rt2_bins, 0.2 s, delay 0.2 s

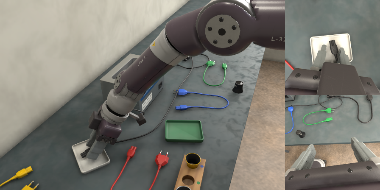R 295 -381 150, 66 17 -73, 26 -96 2, 94. L 611 329 23, 37 39 -84, 72 -69 0, 34. Camera 206 620 538, 49 -65 -58, -82 -58 -5

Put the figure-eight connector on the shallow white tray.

0 128 128 128 128 128 128 0 128 127 133 129 126 128 164
